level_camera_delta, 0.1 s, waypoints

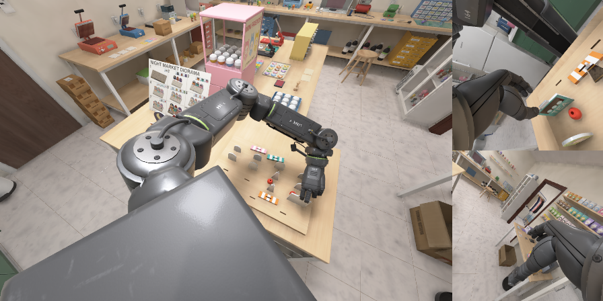R 548 163 -134, 32 92 21, 78 -38 50, 81, tips 13 -10 103, 18 89 104, 3 90 105, -11 90 102, -24 88 86. L 283 528 198, 21 95 -22, 46 10 88, 30, tips 13 -18 105, 20 -61 106, 6 -61 105, -8 -34 55, -18 -33 50. Base. Head 57 54. Camera 1474, 0 80 59, 100 0 0

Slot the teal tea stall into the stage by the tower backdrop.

R499500501499499501500t500500500r500500500 L502506499500501499501t500501500i500499500m500500501r500500500l500500500 B500500499 E499500
